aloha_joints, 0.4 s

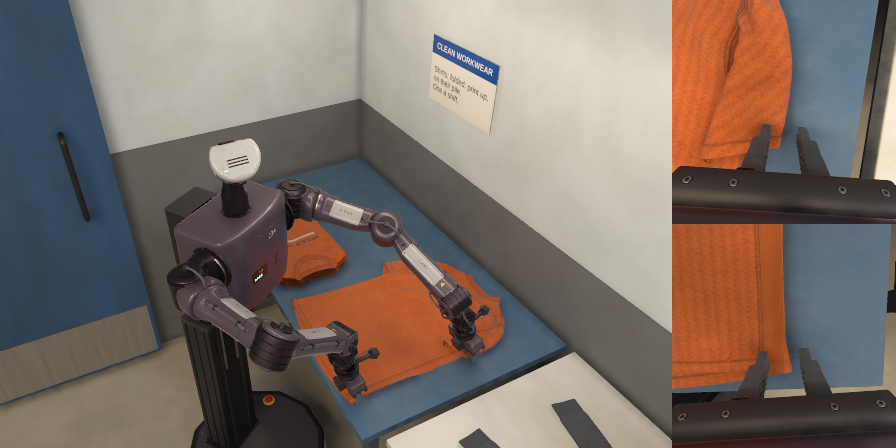R joints 93 15 -126 100 -43 -8 113, 425 -5 826, 10 18 -98, 86 -52 0, 34. L joints 83 15 -125 37 -59 5 1, 665 309 828, 16 26 -95, 87 -50 1, 29. Torso joints 770. Base. Camera 942 -976 2237, -41 70 -58, 87 50 -1
[1.444, 0.269, -2.185, 0.654, -1.035, 0.094, 0.024, 0.27, 1.617, 0.257, -2.205, 1.747, -0.759, -0.144, 1.978, 0.31, 0.770, 0.000, 0.000, 0.000]

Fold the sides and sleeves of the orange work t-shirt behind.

[1.407, 0.239, -2.197, 0.589, -1.012, 0.113, 0.013, 0.27, 1.550, 0.276, -2.162, 1.711, -0.785, -0.177, 1.925, 0.31, 0.770, 0.000, 0.000, 0.000]
